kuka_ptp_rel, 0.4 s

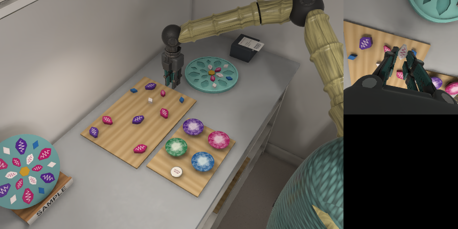R joints 117 38 53 90 113 73 125, 827 -241 902, -1 0 -100, -100 -10 1, 22. Torso joints 541. Base. Camera 142 542 1823, 45 -51 -74, -75 -66 0

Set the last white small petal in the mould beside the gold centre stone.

PTP_REL {A1 1.50, A2 7.03, A3 -2.05, A4 0.19, A5 -1.89, A6 1.34, A7 2.06}
GRIP(0.3)
